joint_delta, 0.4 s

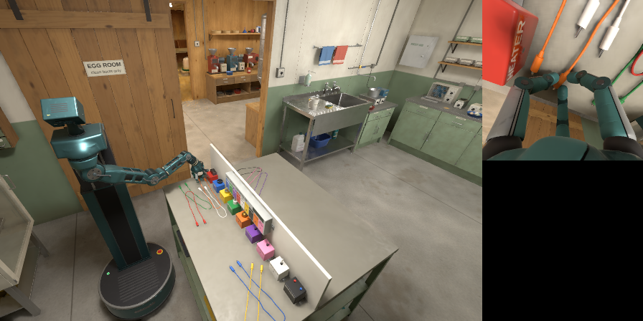R joints -107 48 58 -13 -68 -161, -74 586 884, 1 0 -100, -2 -100 0, 15, tips 0 -16 153, 14 8 152, -14 8 151. Torso joints 644. Base. Camera 1198 190 1943, -71 43 -56, 50 87 3

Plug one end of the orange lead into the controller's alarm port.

R499505600507397484486t500505497i497496498m501498500 B500500500
